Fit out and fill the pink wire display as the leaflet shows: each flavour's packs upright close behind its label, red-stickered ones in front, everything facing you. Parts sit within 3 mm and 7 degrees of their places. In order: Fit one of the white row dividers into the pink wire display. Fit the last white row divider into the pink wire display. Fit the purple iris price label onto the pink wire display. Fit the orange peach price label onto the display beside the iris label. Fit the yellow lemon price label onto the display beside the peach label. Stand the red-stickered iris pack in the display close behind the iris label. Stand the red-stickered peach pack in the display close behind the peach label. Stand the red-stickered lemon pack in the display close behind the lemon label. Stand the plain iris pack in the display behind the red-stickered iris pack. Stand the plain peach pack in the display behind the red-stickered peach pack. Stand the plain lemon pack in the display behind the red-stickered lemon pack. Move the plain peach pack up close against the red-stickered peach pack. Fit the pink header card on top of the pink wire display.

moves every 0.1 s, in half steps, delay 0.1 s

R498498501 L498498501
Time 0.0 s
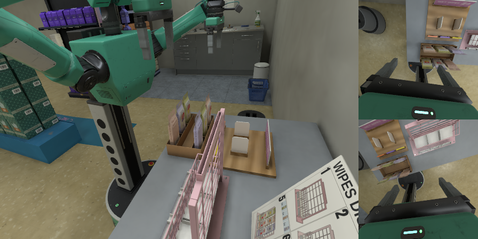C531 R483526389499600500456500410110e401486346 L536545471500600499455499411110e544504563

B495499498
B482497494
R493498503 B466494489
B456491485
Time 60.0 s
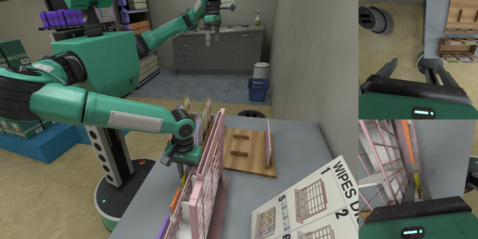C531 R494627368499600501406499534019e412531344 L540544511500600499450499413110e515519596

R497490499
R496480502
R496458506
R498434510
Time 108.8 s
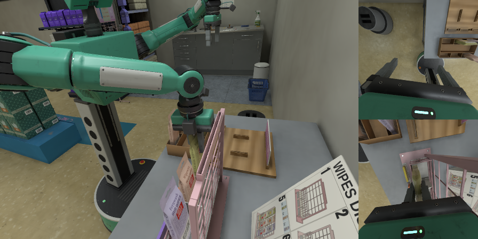C531 R505596365508600497594491467016e411516347 L540544511500600500450500413110e515519596

R498522501
R496510502
hold
hold
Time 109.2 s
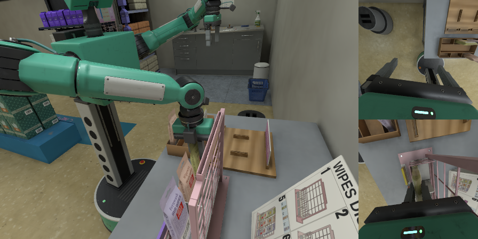C531 R505602365508600497594491467016e412518347 L540544511500600499450499413110e515519596

hold
R497498499500500500516
hold
R498498501
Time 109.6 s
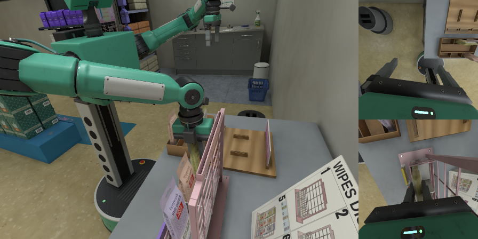C531 R505602365508600497594491467028e412518347 L540544511500600499450499413110e515519596

R498498501
hold
hold
hold
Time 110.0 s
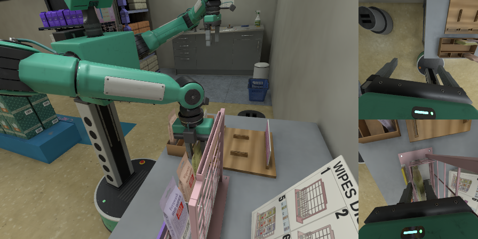C531 R505602365508600497594491467032e413518347 L540544511500600499450499413110e515519596

hold
hold
hold
hold
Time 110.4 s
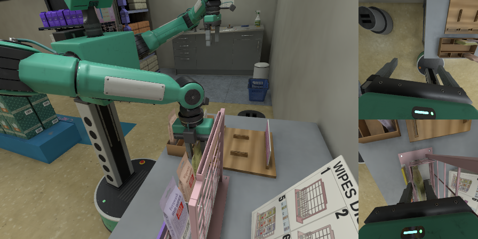C531 R505602365508600497594491467032e413518347 L540544511500600499450499413110e515519596

hold
R492498501
R486496504502500499503
R488488503
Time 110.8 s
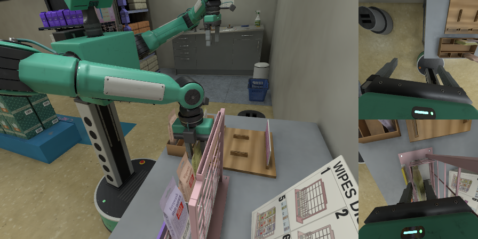C531 R505602365508600497594491467032e412518347 L540544511500600499450499413110e515519596

R494476502499500498505
R498466501
R498460501
R496448502
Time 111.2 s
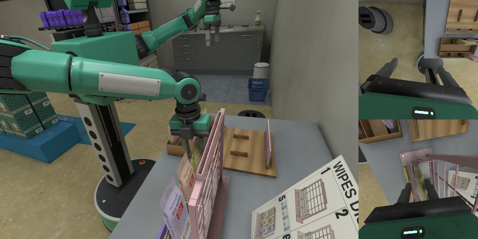C531 R504598365509600497594491467040e410516346 L540544511500600499450500413110e515519596

R496436502
R497442503
R500454511
R502468536e513478514
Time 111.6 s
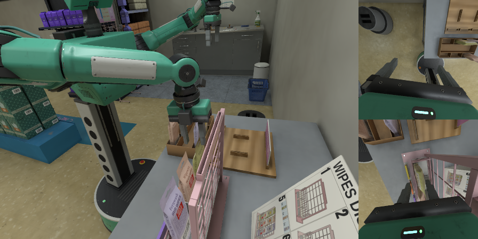C531 R503586366509600497594491467040e408512347 L540544511500600499450499413110e515519596

R506478560498500496500
R508486586497500493500
R511494602498500490505
R511502606497500488500
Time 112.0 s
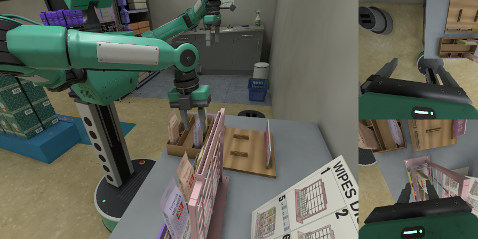C531 R505581378511599496594488467040e411507350 L540544511500600500450500413110e515519596

R509508607497500488505
R506512606497500488500e546478537
R504512601496500491500
R501510584497500493500
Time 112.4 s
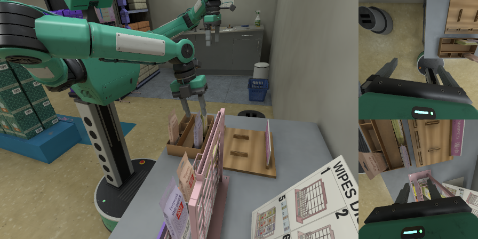C531 R507583400519598494592479467048e419503357 L540544511500600500450500413110e515519596

R502506565
R501510537501500497500
R497514512
hold
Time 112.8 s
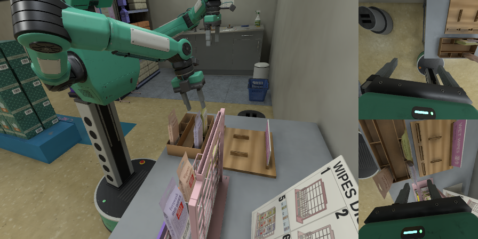C531 R508585415523597492591476467048e426500363 L540544511500600499450499413110e515519596

R496502500
hold
hold
hold
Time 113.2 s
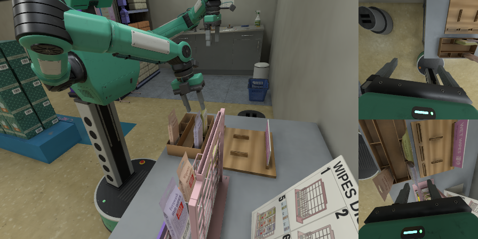C531 R508587415523597492591476467048e427501363 L540544511500600499450499413110e515519596

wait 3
R497498499
R497498497
hold
hold
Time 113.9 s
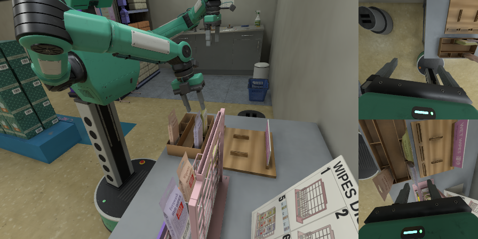C531 R508587415523597492591476467048e427501363 L540544511500600499450499413110e515519596

hold
R495496489500496500500
R493494479500488500500
R493492473503476501500
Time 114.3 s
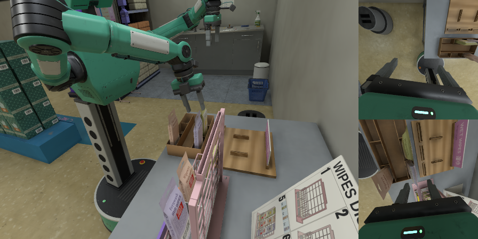C531 R508586413523597493592476469048e426501362 L540544511500600499450499413110e515519596

R493492473504462500500
R492492477505452502500
R493492479503446503500
R493492483503446503500
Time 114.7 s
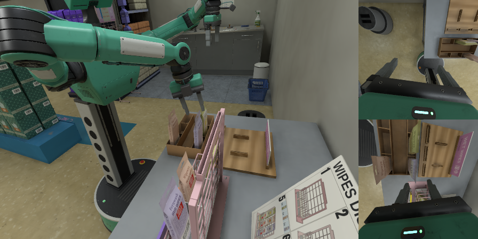C531 R507585408523597503597478497048e420506356 L540544511500600499450499413110e515519596

R493492483503444503500
R493492483504444505500
R493492483504444505500
R491494484502444506500
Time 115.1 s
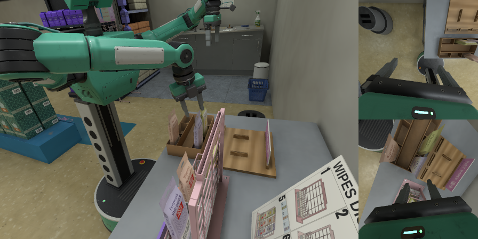C531 R506584405518598513593479531048e416512351 L540544511500600499451499413110e515519596

R491494484502444506500e506516498
R493492483502444506500e509514501
R492490482501444506503
R492492482501444506500
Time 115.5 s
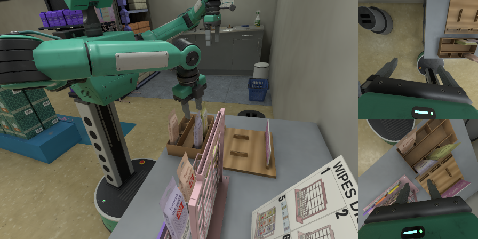C531 R505582401505598521570481569050e417516349 L540544511500600499450499413110e515519596

R492492482500444504500
R491492480498446505500
R491492480498444505505
R491492480498444505500
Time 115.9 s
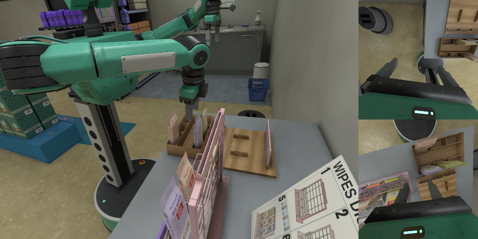C531 R503581397493598520536484592056e420519350 L540544511500600499450499413110e515519596

R493490479498444505503
R495490478496444506500
R494492476496444506503
R492492477496446506500
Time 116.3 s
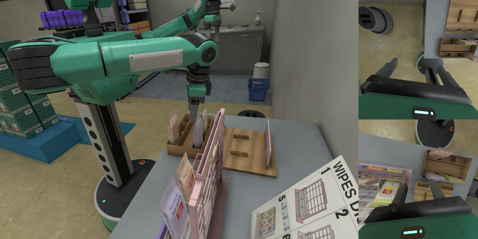C531 R503579392482598513496486599062e423520352 L540544511500600499450499413110e515519596

R494492476495446504503
R496492476495444504500e514494512
R496492476495444504500e511492511
R496490476494444502500e508492508
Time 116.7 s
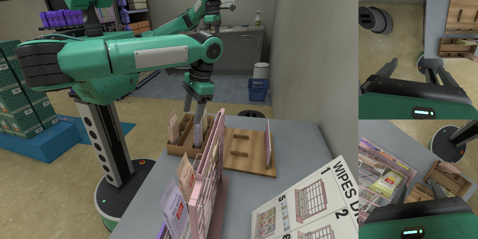C531 R502578387476597501457488589065e426520354 L540544511500600499450499413110e515519596

R498490475494444502505
R499490477494444502500
R499492477494444501503
R499492477494446501500
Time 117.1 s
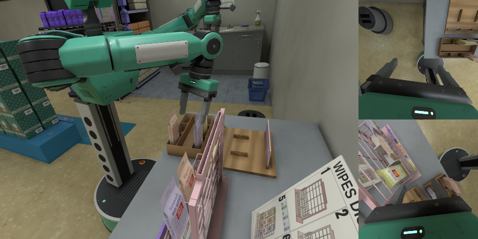C531 R502576382477596487424490564073e427518355 L540544511500600499450499413110e515519596

R501492476494446501503
R501492476496444500500
R502492475495444498503
R503492477495444498500
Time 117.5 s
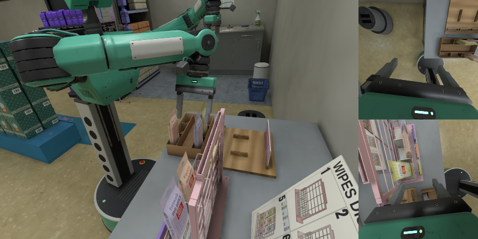C531 R503575377485596476405492529079e425517354 L540544511500600499450499413110e515519596

R503494477495444498503
R503494477495444498500e477496488
R504494479495446498500e475496487
R504494479497446497500e471502484
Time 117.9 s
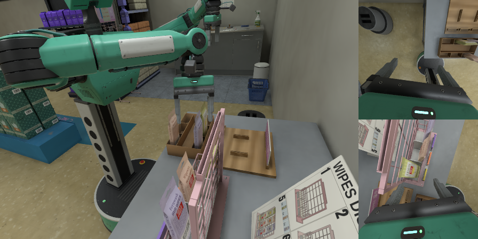C531 R504574373497595469400494493082e420517351 L540544511500600499450499413110e515519596

R505496481496444495504
R504496479496444495500
R505498481498446494500
R506500482498446496500
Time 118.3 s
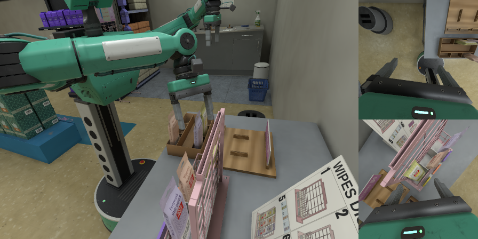C531 R506573368513594468412497453086e412517347 L540544511500600499450499413110e515519596

R506502482498444496500
R504506483498444494500
R504512485499444494500
R503520488500450496500
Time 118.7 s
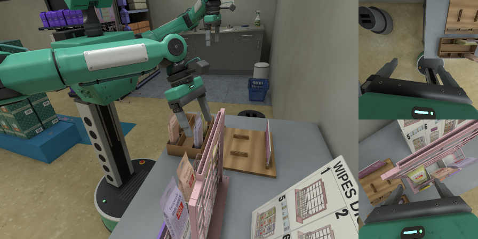C531 R507574364529593476438499422086e404521343 L540544511500600499450499413110e515519596

R502526490500458496500
R502528495501472497500
R499526498499486498500
R498516501e500500500
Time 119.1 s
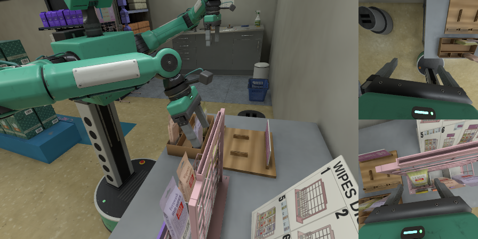C531 R509580362538592487466501406086e399527340 L540544511500600500450500413110e515519596

R498504501500498500500e505496502
hold
hold
hold
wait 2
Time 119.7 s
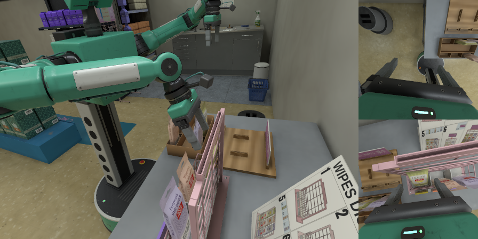C531 R509581362538592487467501406086e398527340 L540544511500600500450499413110e515519596

hold
hold
R497498503
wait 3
R502508499
R507522497
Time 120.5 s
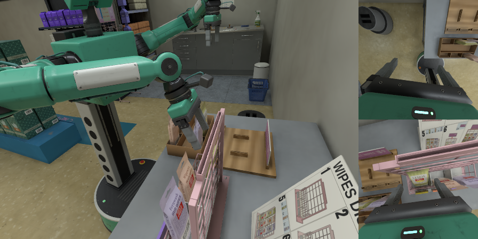C531 R509582362538592487467501406086e398527340 L540544511500600499450499413110e515519596

R513544494
R518558492
R520558491
R519548494
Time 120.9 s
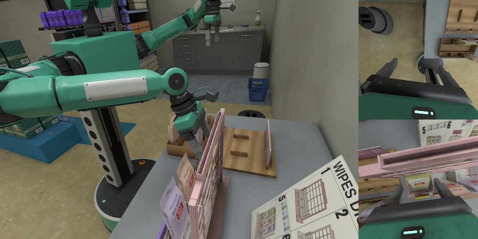C531 R512592361538592488467501406086e401531340 L540544511500600499451500413110e515519596

R513536494
R507526497
R504514498
hold
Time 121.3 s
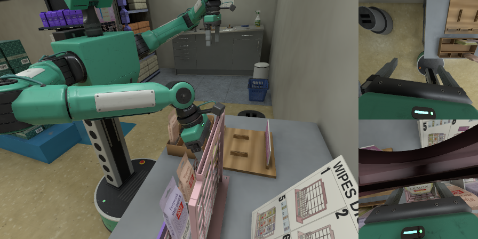C531 R515599360538592487467501406086e405535340 L540544511500600499450500413110e515519596

hold
R498496501500500500496
hold
R498498501500500500496
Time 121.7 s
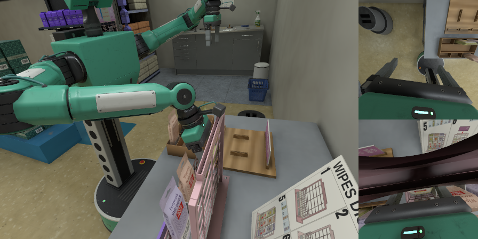C531 R516600360538592487467501406082e405535341 L540544511500600499450499413110e515519596

hold
R497498499500500500496
hold
R496498502500500500496
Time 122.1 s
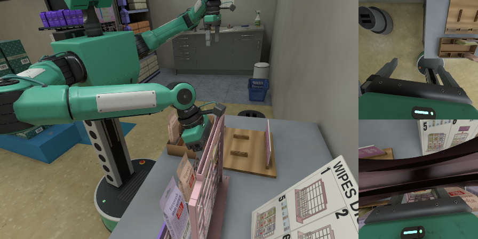C531 R516600360538592487467501406074e405535341 L540544511500600499450499413110e515519596

hold
R498498501499500498496
hold
R497498499502500499496
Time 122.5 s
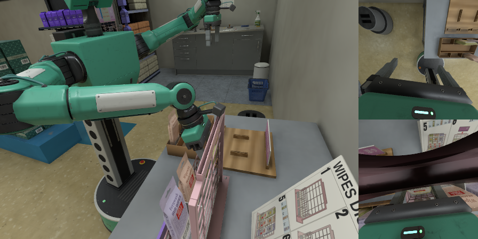C531 R516600360538592487467501406066e405535341 L540544511500600499450499413110e515519596

hold
R498498501500500500497
hold
hold
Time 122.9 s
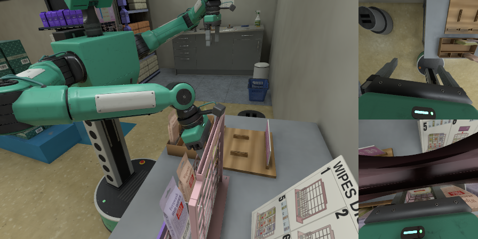C531 R516599360538592488467501406061e405536340 L540544511500600500450500413110e515519596

hold
R494498501498500496497
R488498503497500493500
R481496506496502485500
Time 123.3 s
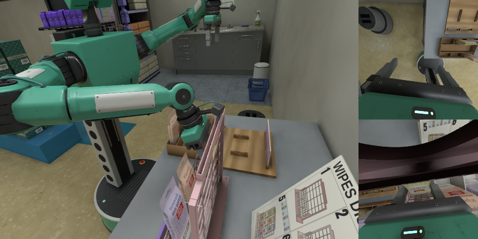C531 R515599360540591487467501406059e405536340 L540544511500600499450499413110e515519596

R475494508493502479500
R473494509492500477500
R473494509492498477500
R479496507495500483500e471504493
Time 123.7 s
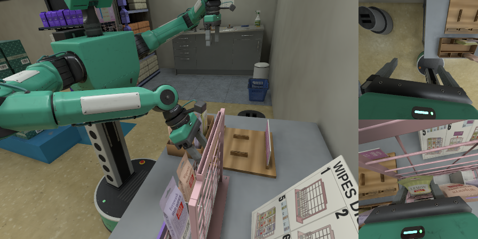C531 R511599362552583482466501406059e396537338 L540544511500600499450499413110e515519596

R487494506497500488500
R494490502
R496488502
R505488502
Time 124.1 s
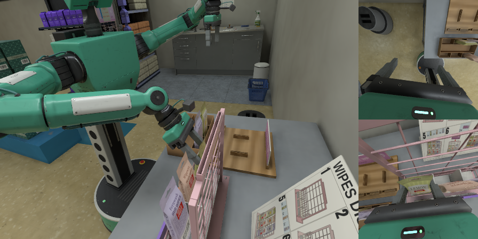C531 R508597363558579481467502406059e391537337 L540544511500600500451499413110e515519596

R511494504
R509502505
R501510502
R493508503498500494500
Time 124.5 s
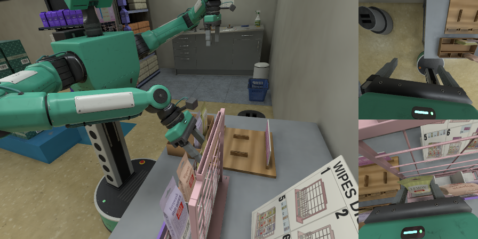C531 R510597363558579481467502406059e393537337 L540544511500600500450499413110e515519596

R486502504496500491500
R479498507493500483500
R475496508492500477500
R477498508494500481500
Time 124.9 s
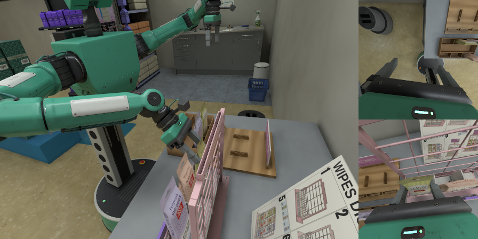C531 R507598364565573478467501406059e389539336 L540544511500600499450499413110e515519596

R483498505496500486500
R491498504
hold
hold
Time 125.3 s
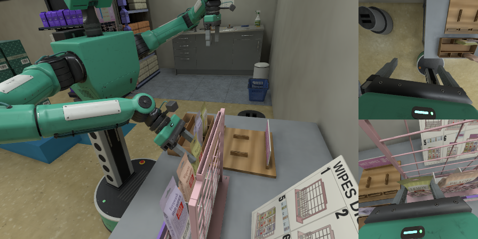C531 R505598365571566476467502406059e384543335 L540544511500600500450500413110e515519596

hold
R498498501500500500505
hold
hold
hold
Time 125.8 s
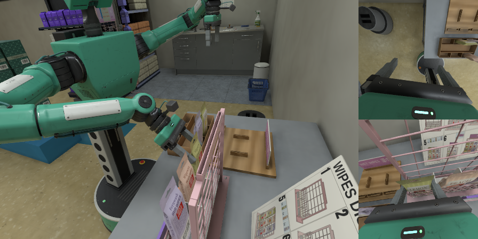C531 R505598365571567476467502406064e384543335 L540544511500600500450500413110e515519596

R498498501500500500506
hold
R498498501500500500506
hold
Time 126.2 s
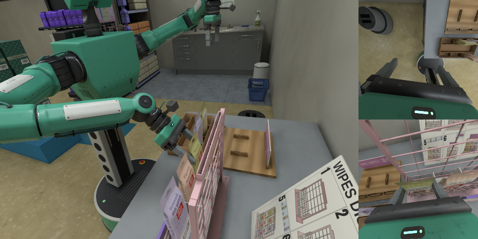C531 R505598365571567476467502406077e384543335 L540544511500600500450500413110e515519596

R498498501500500500507
hold
hold
hold
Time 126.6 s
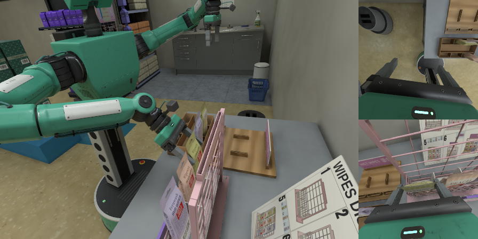C531 R505598365571567476467502406083e384543335 L540544511500600500450500413110e515519596

hold
R490492502
R483484505
R470472511
R462466512
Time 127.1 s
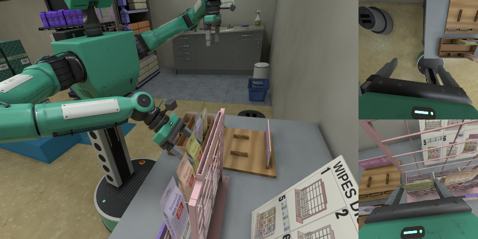C531 R503596366571567476467502406083e383542335 L540544511500600500450500413110e515519596

R468470512
R478480509500500500496
R493486514500502500500
R502488521501506502496
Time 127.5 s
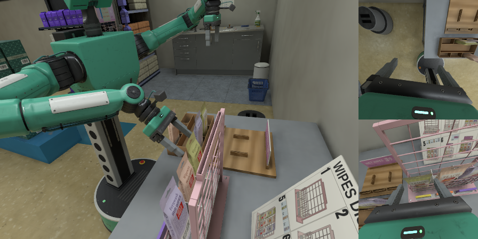C531 R497591368571567476467502406083e378540335 L539544511500600499450500413110e515519596

R508486529504512505500e549480507
R511486535508520509496e560478507
R509486535509526511500
R507486532512530512496
